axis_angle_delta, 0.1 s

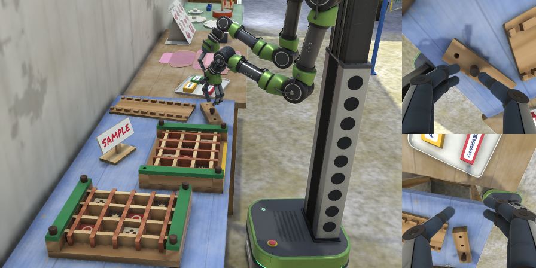R 438 -391 149, -1 0 -100, -99 -15 1, 48, tips 0 -33 145, 12 32 147, -12 32 147. L 445 -69 108, 0 1 -100, 64 -76 -1, 30, tips 0 24 146, 12 -23 147, -12 -23 146. Base. Camera 566 1769 914, -3 -88 -47, -100 3 1

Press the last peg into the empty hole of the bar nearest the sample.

right position: 0.0 0.0 0.0; rotation: -0.27 -0.96 -0.01 0.1; gripper: 4.8; thumb: 0.0 0.1 0.0; index: 0.0 0.0 0.0; middle: 0.0 -0.1 0.0
left position: 0.0 -2.2 -2.0; rotation: -0.60 -0.33 -0.73 0.6; thumb: 0.0 0.0 0.0; index: 0.0 0.0 0.0; middle: 0.0 0.0 0.0
base: 0.0 0.0 0.0
